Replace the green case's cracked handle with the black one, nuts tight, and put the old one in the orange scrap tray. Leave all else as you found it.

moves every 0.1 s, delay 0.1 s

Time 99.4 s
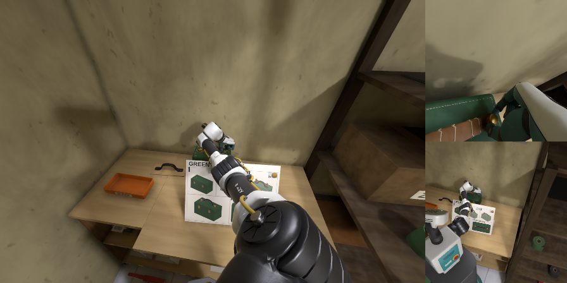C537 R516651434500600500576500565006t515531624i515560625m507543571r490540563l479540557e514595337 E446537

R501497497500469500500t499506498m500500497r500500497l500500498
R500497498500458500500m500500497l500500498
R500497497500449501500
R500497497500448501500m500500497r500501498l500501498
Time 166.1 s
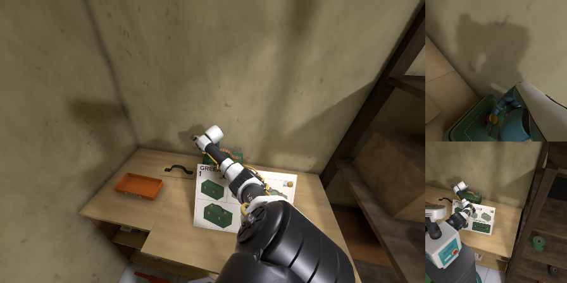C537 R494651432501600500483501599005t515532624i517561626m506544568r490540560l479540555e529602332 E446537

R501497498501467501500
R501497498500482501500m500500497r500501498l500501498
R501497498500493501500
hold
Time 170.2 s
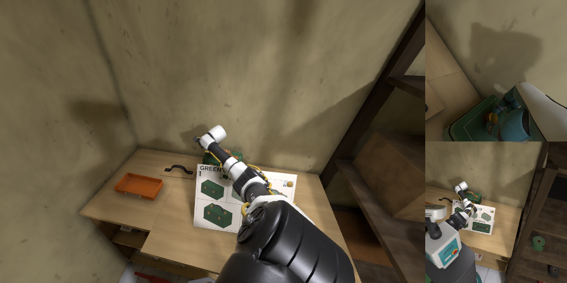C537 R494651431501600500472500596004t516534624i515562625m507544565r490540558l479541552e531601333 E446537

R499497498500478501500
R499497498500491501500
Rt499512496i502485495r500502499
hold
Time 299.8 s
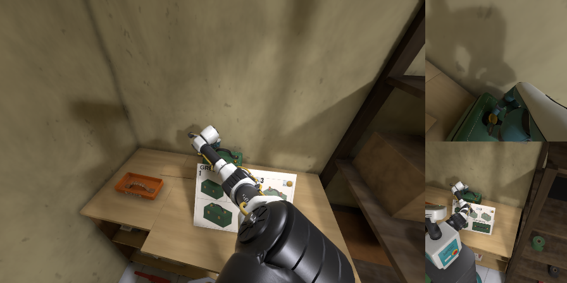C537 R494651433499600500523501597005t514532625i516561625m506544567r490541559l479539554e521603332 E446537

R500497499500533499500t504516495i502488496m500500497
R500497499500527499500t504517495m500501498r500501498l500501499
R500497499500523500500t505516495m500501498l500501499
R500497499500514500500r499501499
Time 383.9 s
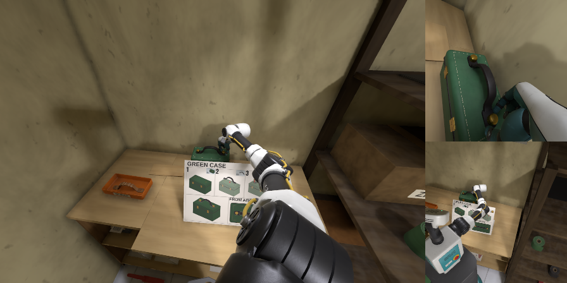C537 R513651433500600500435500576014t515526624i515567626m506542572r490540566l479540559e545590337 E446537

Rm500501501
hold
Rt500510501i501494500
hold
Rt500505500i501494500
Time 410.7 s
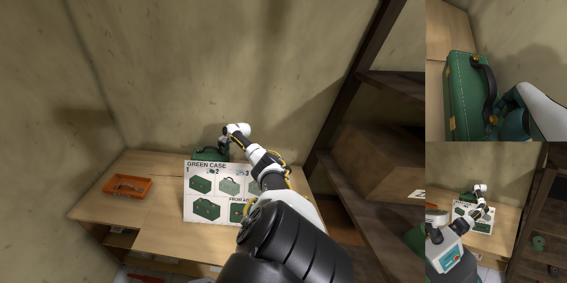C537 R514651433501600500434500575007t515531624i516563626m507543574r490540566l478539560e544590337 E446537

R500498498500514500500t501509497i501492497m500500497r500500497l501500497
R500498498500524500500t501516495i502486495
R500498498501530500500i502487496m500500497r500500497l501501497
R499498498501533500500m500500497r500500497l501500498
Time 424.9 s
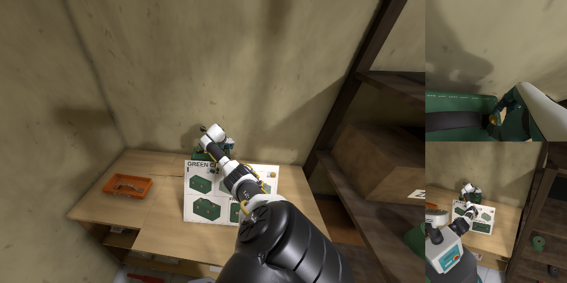C537 R514651433500600500564500577006t513532624i516560625m507544564r490541557l478541552e521599335 E446537

R501497497
R500497497500503499500t508515495i502488496r500502499
hold
R501497497500500500500
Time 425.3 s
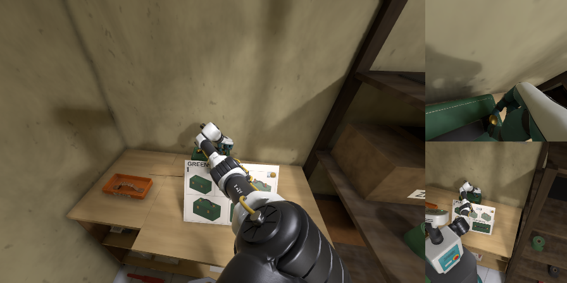C537 R514651433500600500578499562007t512531624i516560625m507545563r490542556l478542551e511594337 E446537

hold
hold
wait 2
Rt506512497i501490497
R501497498500498500500t502505499i500496499
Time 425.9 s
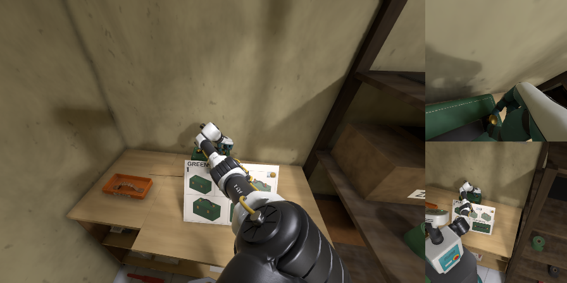C537 R514651433501600500578499562007t513531624i516561625m507545563r490543556l478542551e511594337 E446537

R501498498500487500500t500499500i500501500
R501498497500476500500t500497500i500503500
R501498497500467500500t500495500i500505500
R501498497500460500500
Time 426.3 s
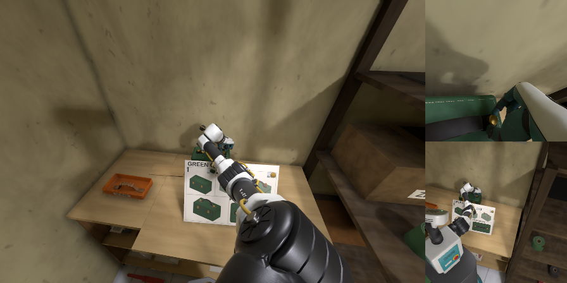C537 R514651433501600500564499577011t513529624i516563625m507545563r490543556l478542551e518598335 E446537

R500498497500454501500t500498500i499503500m500500502r500499502l500499501
R499498497500452501500t501500500i500502500m500499506r500496504l500500503
R499498498500451501500r500499505l500499504
R499498498500454500500i500501500m499499507r500499503l501497504
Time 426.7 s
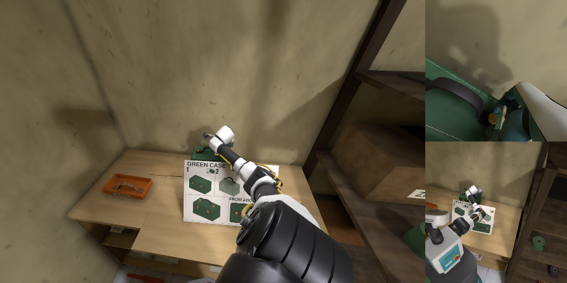C537 R514651433501600500510500599015t514526624i515567626m507545567r490541559l478541553e539600332 E446537

R499498498500458500500t501500500m499499505r500501505l501498505
R498498499501469501500
R499498499m500500502
R500498498500495501500m500500502r500500502l500500502
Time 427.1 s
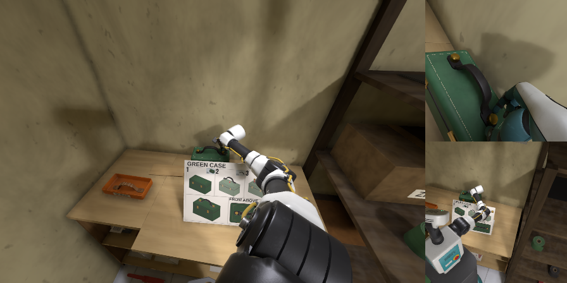C537 R514651433501600501462500592015t515526624i515568626m506543572r490541564l479539558e548594333 E446537

hold
R500498498r500499501
Rr500499501
hold
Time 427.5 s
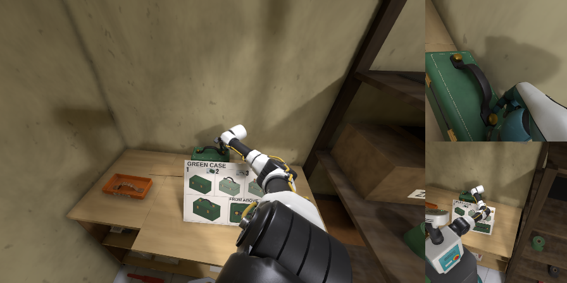C537 R514651433500600500460500592015t515526624i515568626m506543574r490541565l478539560e549593334 E446537

hold
hold
hold
R499499499
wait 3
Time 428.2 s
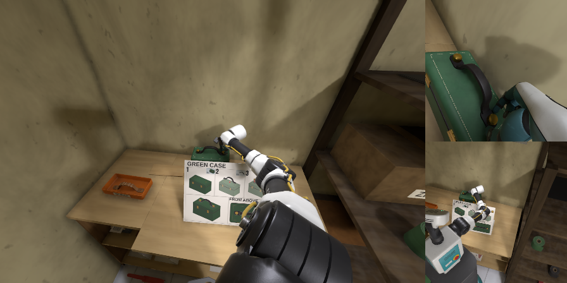C537 R514651433500600500460500592015t515526624i515568626m506543574r490540566l478539560e548593334 E446537

R500497497t500507500i500493500
Rt501503499i500496499
Rt501511498i501488497m500500498r500500498l501500498
R499498498500501500500t500503500i500495500m500501500r499500500l501500500
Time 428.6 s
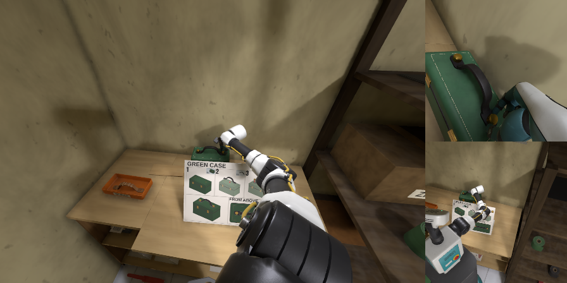C537 R514651433500600500460500592008t515530624i516563625m506543574r490540566l478539560e548593334 E446537

Rt500498500i500501500
Rt500508497i501491497m500500499r500500499l500500499
Rt502519493i503482492m500500497r501500497l500500497
R500498498500502500500t503524491i504477490
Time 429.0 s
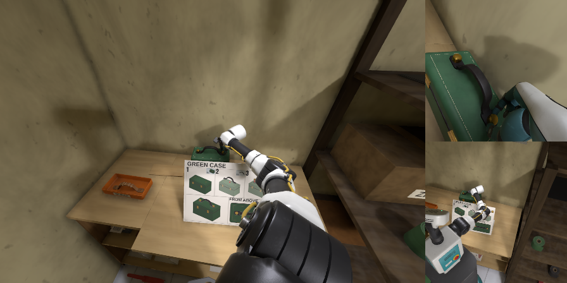C537 R513651433500600500461500592006t515532623i515562625m506544573r490540565l479539559e548593334 E446537

R500497498500507500500m500500497r500500497l501501497
R500497498500513500500i504478491m500500497r500500497
R500497498500517500500m500500497l501501498
R500497498500518499500t503523491m500500497r500500497l500500498
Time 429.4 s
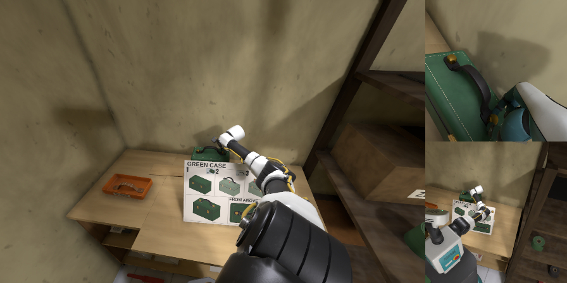C537 R513651433500600500472500596005t514533623i516560624m506544569r490540561l479540555e548594333 E446537

R500497498500518499500m500500497l500500498
R500497498501518500500
R501497498501518500500t507523492m500500497r500501498l500501498
R501497498500518500500
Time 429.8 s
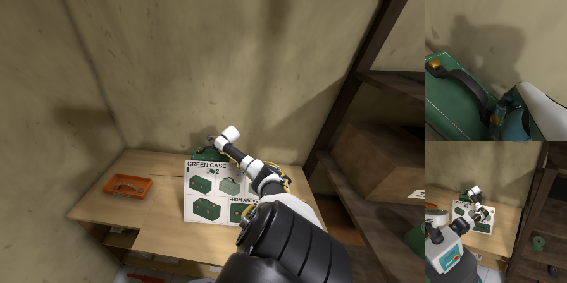C537 R513651433500600501495499600004t511533623i517560624m506544566r491540559l479540553e545598332 E446537

R501497498500514499500
R500498498500496500500t509523491m500501498r499501499l500501499
hold
Rt511524491r499501499
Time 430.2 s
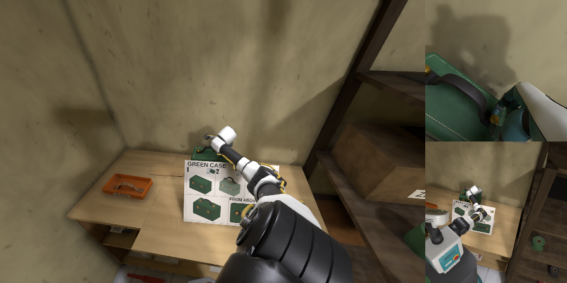C537 R514651433500600501503499600005t511533623i517560624m506545563r490541557l478541551e542599332 E446537

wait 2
Rt506516495i502486495r500501500
Rt501504499i500497499r500501500
Rt500498500i500502500r500499500
R500497498t500496500i500503500r500499500
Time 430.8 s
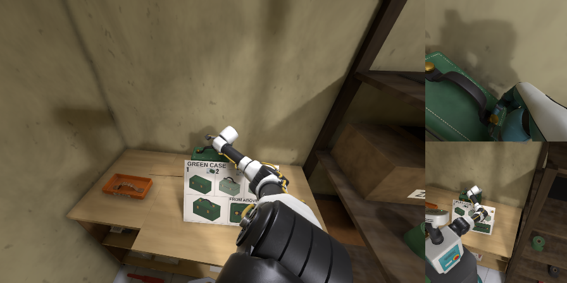C537 R513651433500600501501499600006t512532623i517560625m506545563r490542556l478542551e543599332 E446537

R500493498t501492500i500506500m500500501r500499501l500500501
R500487498t502484500i499516500m500499505r500499504l501498503
R499480497t502488501m500498507l501498505
R498475496501499500500i499509501m500498508r500499507l500499503
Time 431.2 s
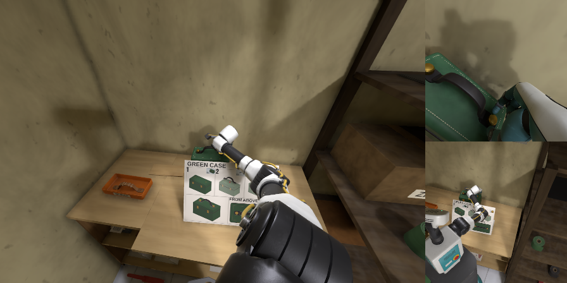C537 R513650433500600501501499600017t513524624i517568625m506545564r490541558l478541552e544598332 E446537

R493468493500496500500t501498501m500500506l500499502
R488462489500493500500t501500500i499499500m500500504r500500504l500500502
R483456484499489500500m500501503r500500502
R480457481499488500500m500500502l500500502
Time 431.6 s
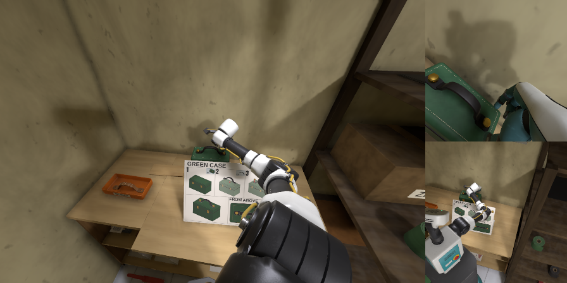C537 R511639431500600501496499600029t514517625i515577626m506543572r490540564l478539556e551592333 E446537

R481461481499488500500r500500501l500500502
R484469485499491500500
R490480491500494500500
Rl501500501
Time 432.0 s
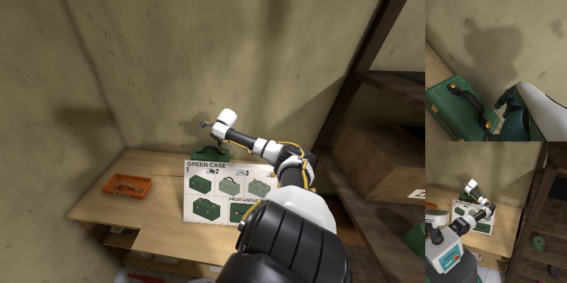C537 R504624425500600501482499598028t515517624i515576625m506543574r490540566l478540558e560578336 E446537

hold
hold
R500498498
hold
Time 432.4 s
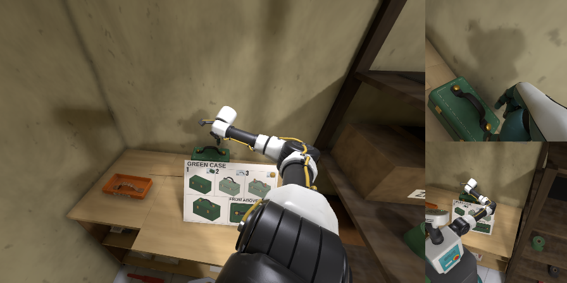C537 R503623424500600501480499598028t515517624i515576625m506543574r490540566l479540559e561576336 E446537

hold
hold
hold
hold
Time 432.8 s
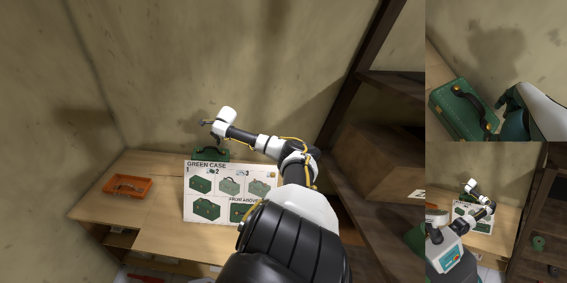C537 R503623424500600501480499598028t515517624i515576625m506543574r490540566l479540559e561575336 E446537

hold
hold
hold
hold
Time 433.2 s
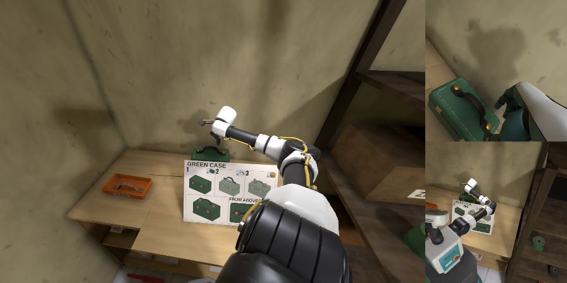C537 R503623424500600501480499598028t515517624i515576625m506543574r490540566l479540559e561575336 E446537

hold
hold
hold
hold
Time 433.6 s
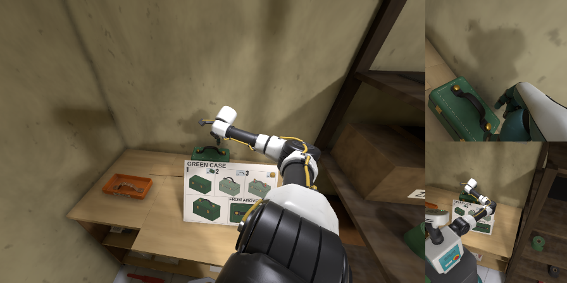C537 R503623424500600501480499598028t515517624i515576625m506543574r490540566l479540559e561575336 E446537

done
